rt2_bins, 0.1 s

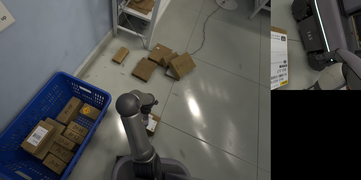R 83 -394 203, 28 3 -96, -26 96 -5, 81, tips 12 -10 103, 18 89 104, 3 90 105, -10 90 102. Base. Camera 186 -168 1104, -4 -45 -89, -99 -10 10

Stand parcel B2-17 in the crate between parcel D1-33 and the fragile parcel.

0 124 128 128 124 133 115 0 128 128 128 128 128 128 128 128 128 128 128 128 128 128 128
